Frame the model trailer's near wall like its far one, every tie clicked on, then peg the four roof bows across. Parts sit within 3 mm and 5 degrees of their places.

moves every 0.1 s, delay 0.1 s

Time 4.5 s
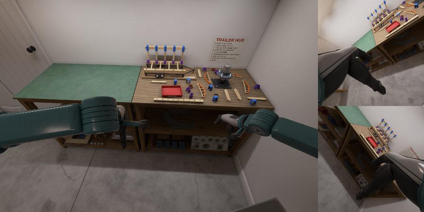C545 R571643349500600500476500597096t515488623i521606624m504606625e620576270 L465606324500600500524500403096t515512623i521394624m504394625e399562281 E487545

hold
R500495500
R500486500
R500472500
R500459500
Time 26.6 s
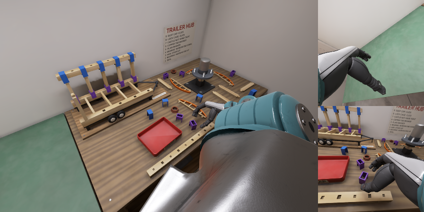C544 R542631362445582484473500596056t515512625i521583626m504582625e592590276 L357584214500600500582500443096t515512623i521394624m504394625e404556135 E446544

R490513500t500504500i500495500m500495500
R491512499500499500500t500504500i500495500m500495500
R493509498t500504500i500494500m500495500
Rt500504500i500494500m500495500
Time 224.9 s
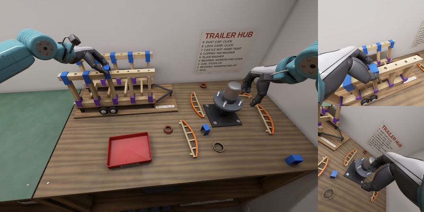C546 R572584341500600500505500600050t515514624i521579626m504579625e612575271 L442581377558581509514501401025t515474624i520435626m505434625e382552285 E503546

L500506500
L500505500
L500505500
L500506500
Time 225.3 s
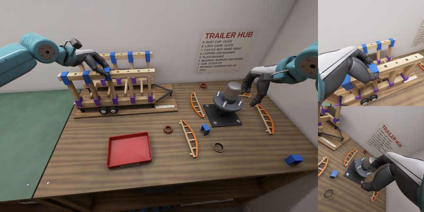C546 R572584341500600500505500600050t515514624i521579626m504579625e612575271 L442583377558581509514501401025t515474624i520435626m505434625e382553285 E503546

L500507500
L500506500
L500507499
L500509500
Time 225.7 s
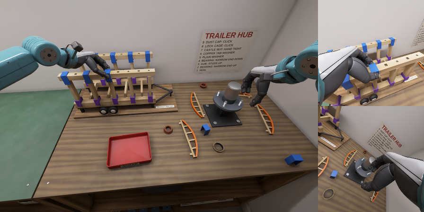C546 R572584341500600500505500600050t515514624i521579626m504579625e612575271 L442585378558581509514501401025t516474624i520435626m505434625e382554285 E503546

L500511500
L500513500
L500516500
L500518500
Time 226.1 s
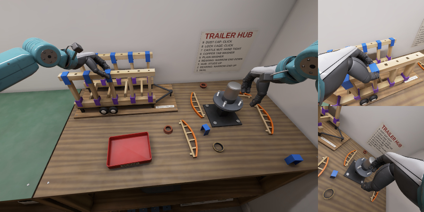C546 R572584341500600500505500600050t515514624i521579626m504579625e611575271 L442586378559580510514502401024t517474624i520435625m505434625e382554285 E503546

L500520499t505450472
L500522499
L501524500
L501526500
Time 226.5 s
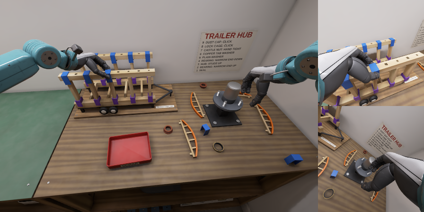C546 R572584341500600500505500600050t515514624i521579626m504579625e611575272 L442586378559580511514503401024t518474624i521435626m505434624e382555285 E503546

L500528499
L499502503500500500500
hold
hold
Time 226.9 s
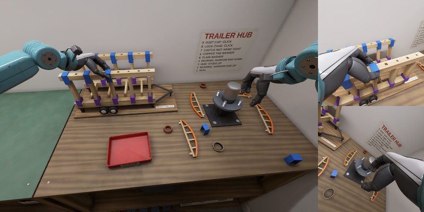C546 R572584341500600500505500600050t515514624i521579626m504579625e612575271 L441586378560579511513504401024t518474624i520435626m505435624e382555285 E503546

hold
hold
hold
R500501501
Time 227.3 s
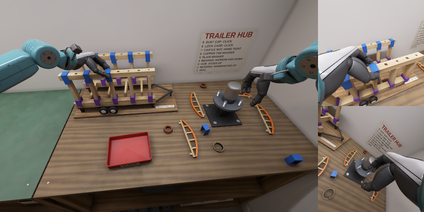C546 R572583341500600500505500600050t515514624i521579626m504579625e612575271 L442586378560579511513504401024t518474624i520435626m505435625e382555285 E503546

Lt504453476i499533485m500516494
Lt501477493i500516495m500507498
L501503501t500501500i499500500m500500499
L501502501i499499500m500499500
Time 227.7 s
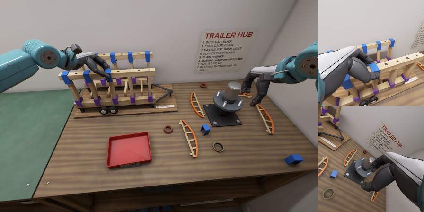C546 R572584341500600500505500600050t515514624i521579626m504579625e612575271 L442586378560579511513504401026t518475624i521434626m505434625e382555285 E503546

Lt500501500i499498500m500498500
Lt500501500i500498500m500498500
L500501500t500503500i500497500m500496500
L496495499t498508499i500492499m500491500
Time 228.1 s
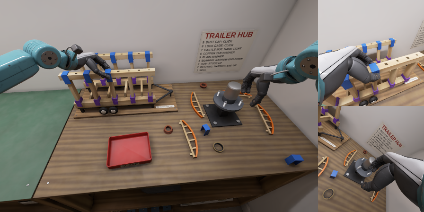C546 R572584341500600500505500600050t515514624i521579626m504579625e612575271 L442586378560580511514504401031t518477625i520432626m505432625e382555285 E503546

L490488498t497511499i500489499m499488500
L487482498t498507500i501492500m499492501
L487482498t499502500m499497500
L491488498
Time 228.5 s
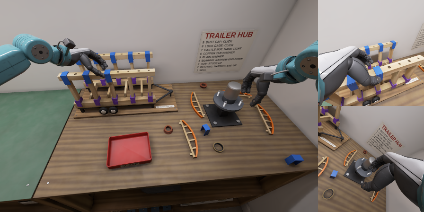C546 R572584341500600500505500600050t515514624i521579626m504579625e612575271 L438581378560580511514504401051t516487624i521421625m504421625e380554283 E503546

Lt499499500
L499499500
hold
Lt500501500i500499499m500498500
L505497498t500504500i500496499m500495500
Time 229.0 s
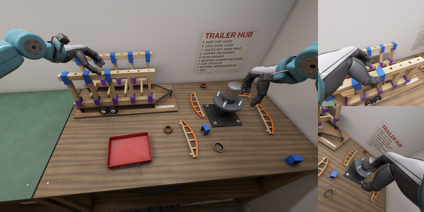C546 R572584341500600500505500600050t515514624i521579626m504579625e612575271 L436578377560580511514504401050t515486624i521421626m504421625e379552282 E503546

L512493496i500496500
L525485491500499499500
L538477487500498498500
L548474483500497498500e509489511
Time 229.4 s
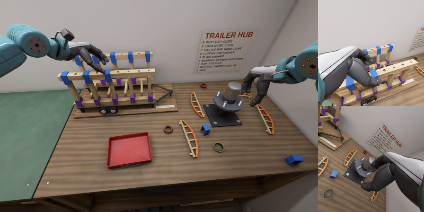C546 R572584341500600500505500600050t515514624i521579626m504579625e612575271 L444574375560579512515504401058t515490624i521417625m504417625e380551283 E503546

L552475482499497498500e513487515
L554483481499497498500
L557492480500497498500
L558499479500497498500
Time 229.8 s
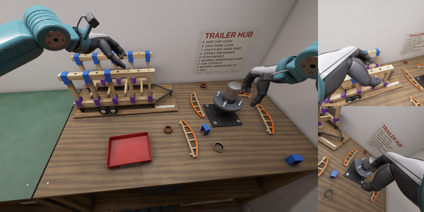C546 R572584341500600500505500600050t515514624i521579626m504579625e612575271 L469565366562577515520503402058t515490624i521417626m504416625e388547291 E503546

L558503479500497497500
L556512480500498497500
L553521481499498498500e533511518
L550529482499498498500e535514516
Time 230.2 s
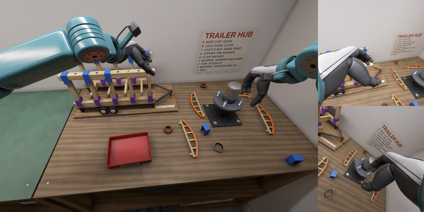C546 R572584341500600500505500600050t515514624i521579626m504579625e612575271 L490568359564575517523502403058t515490624i521417626m504416625e398550298 E503546

L549534483500497498500e537520513
L547538483500497498500e539525510
L546539483500498498500e540526507
L544541484500498498500e540528503
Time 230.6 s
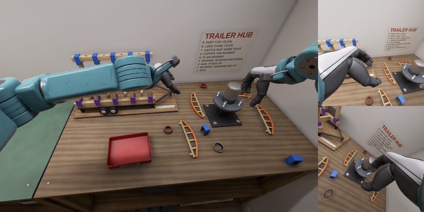C546 R572584341500600500505500600050t515514624i521579626m504579625e612575271 L511583352565574519527501404058t515490624i521417626m504416625e414558304 E503546

L542543485500498498500e539529499
L539547486500498498500e537529495
L536550487500498499500e536529492
L533550488500498499500e534529489
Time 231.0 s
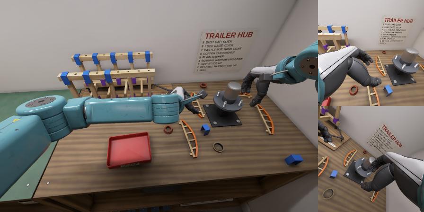C546 R572584341500600500505500600050t515514624i521579626m504579625e612575271 L529602346566572521530500405058t515490624i521417626m504416625e430570304 E503546

L532550488e533528486
L525545491500499499500e527523485
L516539494e519519486
L507529497500499499500e511513490
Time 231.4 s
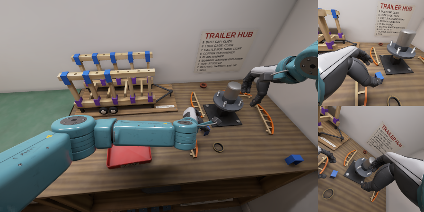C546 R572584341500600500505500600050t515514624i521579626m504579625e612575271 L542624341567571522532500405058t515490624i521417626m504416625e446583298 E503546

L502519499
L500509500
hold
hold
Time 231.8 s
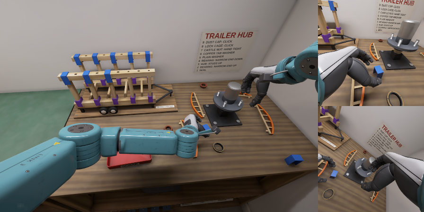C546 R572584341500600500505500600050t515514624i521579626m504579625e612575271 L542629341567571522532499405058t515490624i521417626m504416625e447585296 E503546

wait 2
L502503502t500495500i500504500m500504500
L505506505501500500500t500494500i500505500m500505500
L509509506t500494500i500505500e512506494
L511511506t500495500i500505500m500505500e514510490
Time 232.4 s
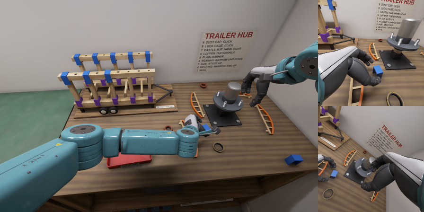C546 R572584341500600500505500600050t515514624i521579626m504579625e612575271 L544631342567571523532500405050t515486624i521421626m504420625e449586296 E503546

L510510504i500505500m500505500
L507508502t500497500i500505500m500505500
L503504502t500497500i500506500m500505500
L501502500t500496500i500506500m500504500
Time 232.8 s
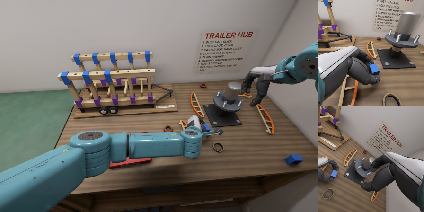C546 R572584341500600500505500600050t515514624i521579626m504579625e612575271 L547635344567570523532500405040t515481624i521427626m504426625e454588292 E503546

Li500506500m500504500
L500500500t500496500i500506500m500504500
Lt500496500i500506500m500504500
Lt500496500i500506500m500504500
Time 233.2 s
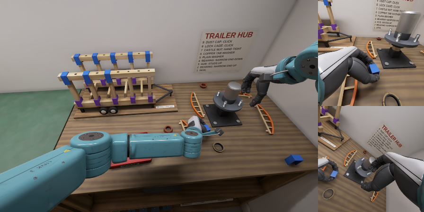C546 R572584341500600500505500600050t515514624i521579626m504579625e612575271 L548635344567570523532500405030t515478624i521434626m504432625e454589292 E503546

Lt500501500i500501499m500504500
Lm500504500
Lt500496499i500505499m501500500
Lt501486497i499510498m500501499
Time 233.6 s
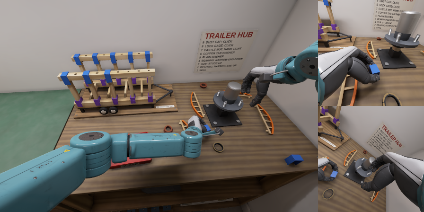C546 R572584341500600500505500600050t515514624i521579626m504579625e612575271 L548635344567570523532500405029t515479624i521435625m504435625e454589292 E503546

Lt501479495i499514496m500503498
Lt502478495i499515496m500505498
L500499500i499515495
L500494500m500505498
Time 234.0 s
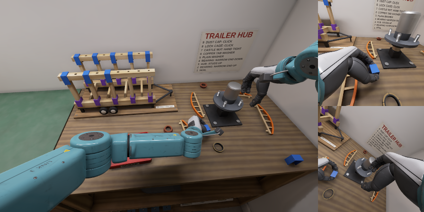C546 R572584341500600500505500600050t515514624i521579626m504579625e612575271 L548635344567570523532500405026t515476624i521436626m504434625e454589292 E503546

L499486500
L496474500
L491465499500501501500e485487513
L477461498500502501500e471485516
